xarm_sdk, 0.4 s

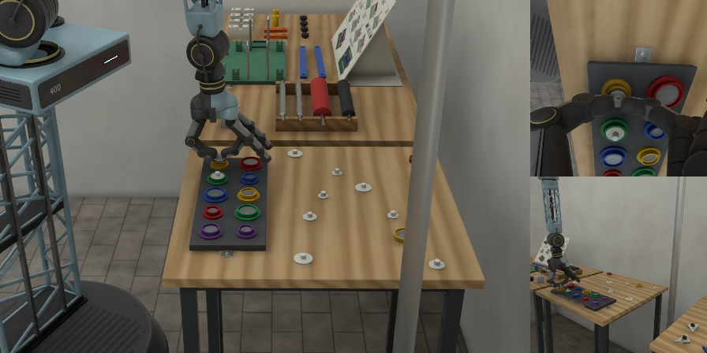R 443 190 43, 6 3 -100, 90 43 6, 7, tips 0 -17 158, 30 118 163, 0 13 160, -30 115 165. Camera 1299 -1281 934, -39 78 -49, 90 44 0
arm.set_servo_cartesian([443.4, 189.9, 43.4, 176.3, -0.3, 115.7])
arm.set_gripper_position(42)
arm.move_thumb(0.0, -17.5, 157.8)
arm.move_index(30.3, 117.9, 162.5)
arm.move_middle(0.0, 13.3, 159.9)
arm.move_ring(-30.3, 115.1, 164.8)

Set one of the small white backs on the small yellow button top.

arm.set_servo_cartesian([442.5, 190.3, 37.8, 176.3, -0.3, 115.7])
arm.set_gripper_position(24)
arm.move_thumb(0.0, -15.9, 157.7)
arm.move_index(30.3, 115.6, 164.5)
arm.move_middle(0.0, 11.4, 159.2)
arm.move_ring(-30.3, 115.0, 164.9)
